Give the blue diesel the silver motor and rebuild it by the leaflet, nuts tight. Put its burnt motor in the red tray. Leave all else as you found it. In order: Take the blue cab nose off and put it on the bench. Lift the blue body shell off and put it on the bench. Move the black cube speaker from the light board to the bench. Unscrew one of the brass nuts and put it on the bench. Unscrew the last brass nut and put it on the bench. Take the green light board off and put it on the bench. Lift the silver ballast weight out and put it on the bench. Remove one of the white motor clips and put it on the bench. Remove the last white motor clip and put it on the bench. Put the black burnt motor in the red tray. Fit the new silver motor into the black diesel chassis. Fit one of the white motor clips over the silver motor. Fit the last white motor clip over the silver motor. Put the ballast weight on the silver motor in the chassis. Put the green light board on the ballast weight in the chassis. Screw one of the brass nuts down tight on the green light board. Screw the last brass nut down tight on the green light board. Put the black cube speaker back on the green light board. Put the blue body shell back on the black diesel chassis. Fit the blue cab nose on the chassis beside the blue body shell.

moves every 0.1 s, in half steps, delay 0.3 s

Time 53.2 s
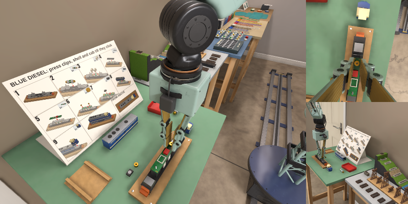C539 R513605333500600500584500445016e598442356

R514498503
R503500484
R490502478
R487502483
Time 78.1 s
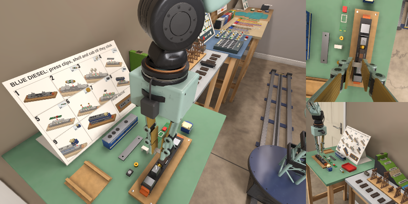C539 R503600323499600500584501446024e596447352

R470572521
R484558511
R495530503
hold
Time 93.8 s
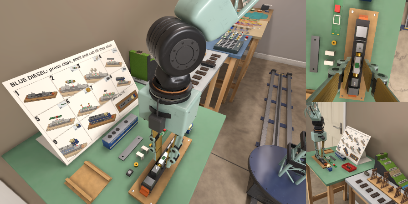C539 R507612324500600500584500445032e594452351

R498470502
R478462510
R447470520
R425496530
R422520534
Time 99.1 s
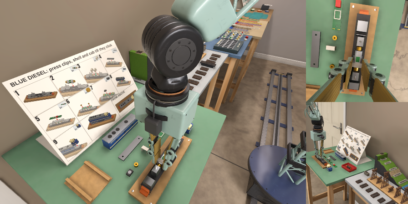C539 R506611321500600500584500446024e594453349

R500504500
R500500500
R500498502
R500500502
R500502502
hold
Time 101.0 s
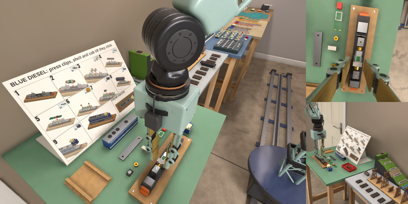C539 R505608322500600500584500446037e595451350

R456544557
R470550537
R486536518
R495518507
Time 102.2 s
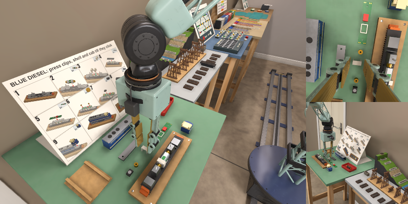C539 R493615339500600500584500446037e587462361

R500500500502500502481
R500500498
hold
hold
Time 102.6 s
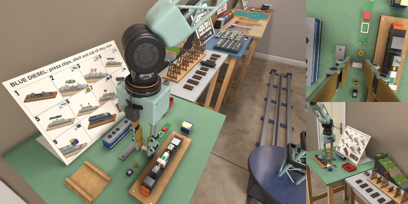C539 R492619339500600500584500446037e586465360

hold
hold
R500500500500500500492
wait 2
R507482497
R514460492
R530440479
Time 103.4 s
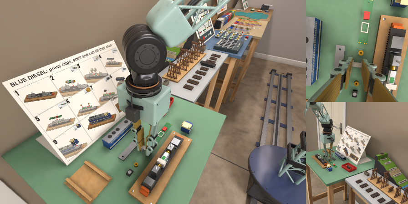C539 R492619339499600500584501446024e586465360

R547438468
R559446460
R563456461
R549486469
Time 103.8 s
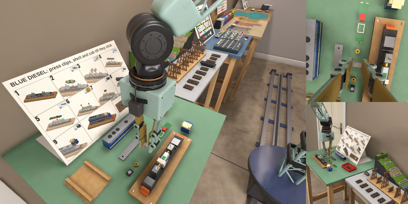C539 R494613337499600500584501445024e589457359

R533508478
R514516491
hold
R500498500
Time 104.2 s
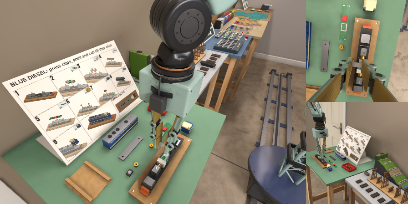C539 R508603329497600501584502446024e598444354

hold
R502502500
R502516500
R500528500
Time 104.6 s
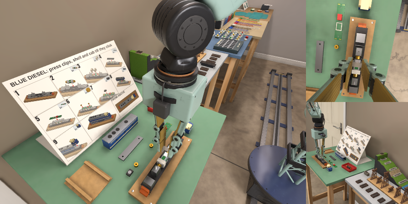C539 R509604328499600501584501446024e597445353

R498530500
R500522500
R500514500
R500510500
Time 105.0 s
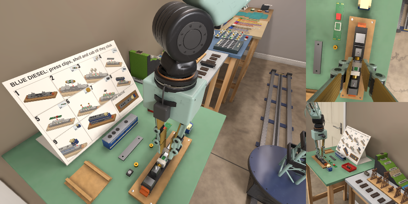C539 R510607328500600500584501446024e596447353

hold
hold
R500508500
R500512500
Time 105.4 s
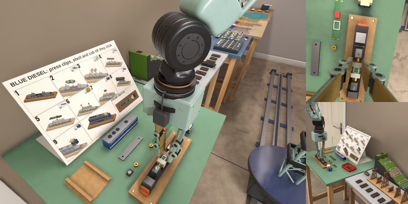C539 R510611328499600500584501446024e595448353

R500516500
R500518500
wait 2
R500510500
R500504500
R500500500
R500498500
R500500500
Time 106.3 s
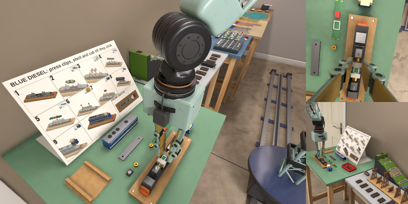C539 R510611328499600500584501446024e595449353

R500502500
hold
hold
R500502500500500498513
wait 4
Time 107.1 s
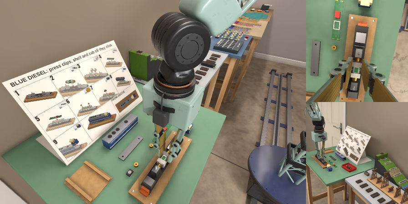C539 R509611328500600501584500446024e595449353

hold
R498486502
R496464501
R477450512
R448454529
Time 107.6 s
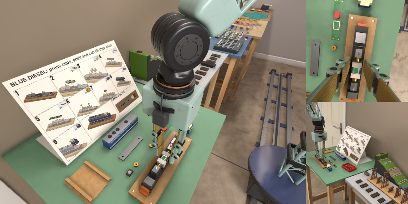C539 R510611328500600501584500446037e595449353

R419480541498500500500
R408512545
R410540544
R417560541
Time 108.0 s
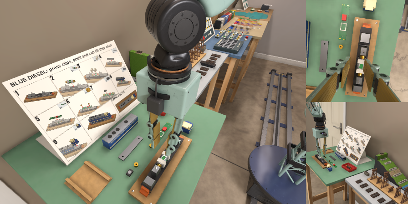C539 R506603329500600501584501446037e595447355

R434564534
R457562522
R478544508
R491520502
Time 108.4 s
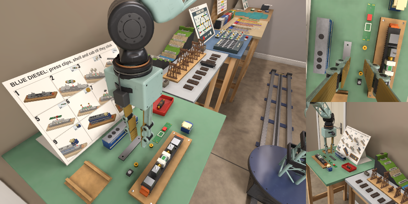C539 R488606338502600500584498446037e585466362

hold
R500500500
hold
R500510500
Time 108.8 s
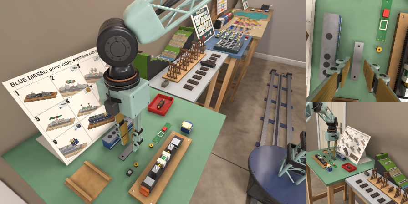C539 R480617342501600500584499446037e581477363

R500520500
R500524500
R500516500
R500504500
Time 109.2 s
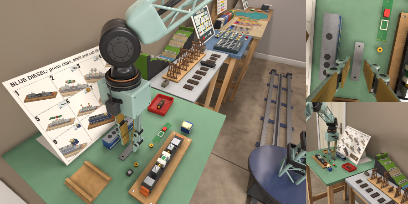C539 R480617342500600500584500446037e581476363

hold
hold
R500500500500500500490
R500500500500500500480
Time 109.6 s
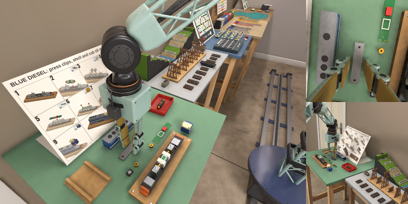C539 R480621342500600500584500446037e581478363

hold
hold
hold
hold
R500500500500500500492
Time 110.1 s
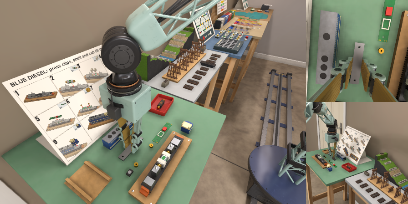C539 R480621342500600500584500446023e581478363

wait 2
R505480495
R514458491
R535438478
R554436466
R568438456
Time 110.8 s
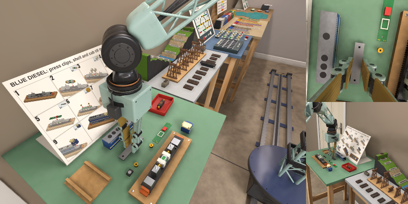C539 R480619342500600500584500446023e581477363

R572444453
R575458451
R574470453
R560492463
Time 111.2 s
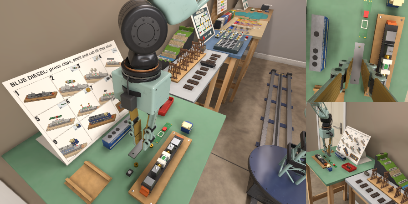C539 R492605334498600500584502446023e589458359

R539510475
R517514487
R505506497
hold
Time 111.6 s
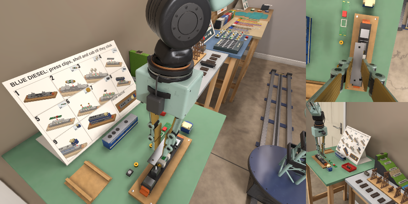C539 R505600326498600500584502446023e597445353

hold
R500520500
R500538500
R500534500
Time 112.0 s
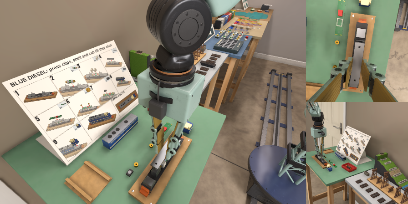C539 R508602325500600500584500446023e597446352

R500514500
hold
hold
hold
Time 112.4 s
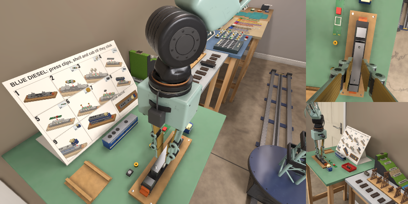C539 R508608325501600500584499446023e595449352

hold
hold
R500502500500500500513
hold
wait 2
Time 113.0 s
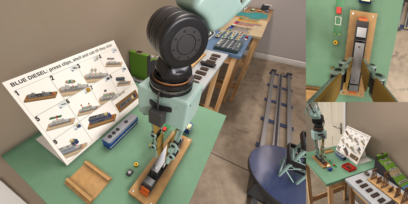C539 R507608325500600500584500446023e595449352

R502488500
R502468502
R502454521
R504456554
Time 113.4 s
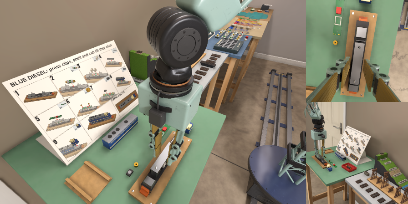C539 R507608325500600500584500446036e595449352

R507474581500500500490
R508496595
R508520595
R508534595
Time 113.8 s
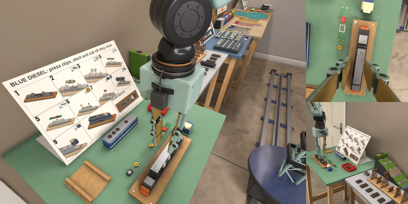C539 R508600332499600500584501446036e598443355

R507544589
R507554581502500498500
R506556562
R503550539
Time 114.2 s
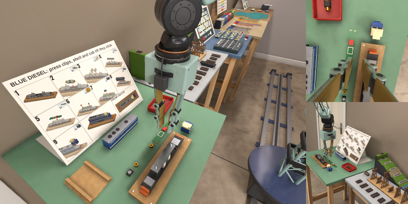C539 R510604352499600499584500446026e597440367

R503534517
R501516506
hold
hold
